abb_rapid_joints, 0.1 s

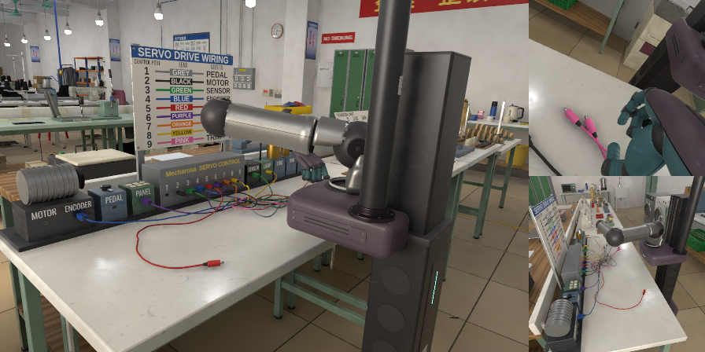R joints -28 82 -86 109 46 87 114, 308 -215 73, -2 -19 -98, -99 14 0, 15, tips 17 26 106, 17 68 108, 6 44 74, -10 40 66, -21 40 59. Torso joints 650. Base. Camera -340 811 403, 63 -74 -25, -75 -66 4
MoveAbsJ [-28.5,82.2,-86.0,109.1,45.9,87.4,114.4], vmax, fine, tool0;
g_MoveTo 15.1;
Set_thumb [17.2,25.8,106.1];
Set_index [17.5,68.1,107.5];
Set_middle [6.4,43.7,73.8];
Set_ring [-9.9,40.5,66.0];
Set_little [-21.1,39.5,59.2];
Set_torso [649.7];
Set_base [0.0,0.0,0.0];

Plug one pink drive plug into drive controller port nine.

MoveAbsJ [-19.0,85.2,-82.1,106.6,49.8,87.1,117.6], vmax, fine, tool0;
g_MoveTo 14.9;
Set_thumb [17.1,25.6,106.0];
Set_index [17.5,68.2,107.5];
Set_middle [6.3,43.6,73.2];
Set_ring [-9.9,40.4,65.6];
Set_little [-20.8,39.6,59.3];
